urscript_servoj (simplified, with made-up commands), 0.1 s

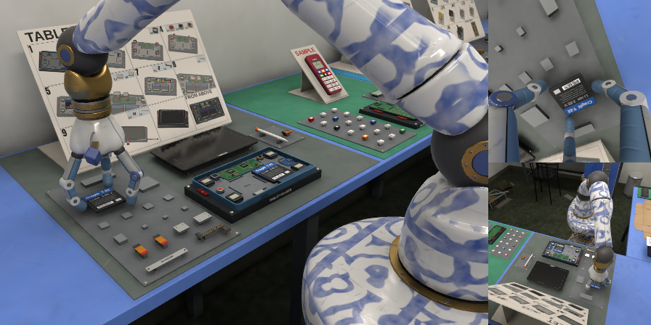R joints -23 47 -1 77 1 56 -8, 579 210 19, 0 0 -100, 87 50 0, 78, tips 0 -47 146, 40 23 147, -41 24 147. Torso joints 413. Base. Camera -84 497 419, 65 -61 -45, -68 -73 -1
servoj([-0.3940, 0.8163, -0.0134, 1.3492, 0.0106, 0.9714, -0.1438])
rq_move(116)
set_thumb([0.000, -0.047, 0.146])
set_index([0.040, 0.023, 0.147])
set_middle([-0.041, 0.024, 0.147])
set_torso([0.413])
set_base([0.000, 0.000, 0.0000])

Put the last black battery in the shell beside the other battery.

servoj([-0.3939, 0.8191, -0.0131, 1.3509, 0.0106, 0.9657, -0.1437])
set_thumb([0.000, -0.046, 0.146])
set_index([0.040, 0.023, 0.146])
set_middle([-0.040, 0.023, 0.147])
set_base([0.000, 0.000, 0.0005])
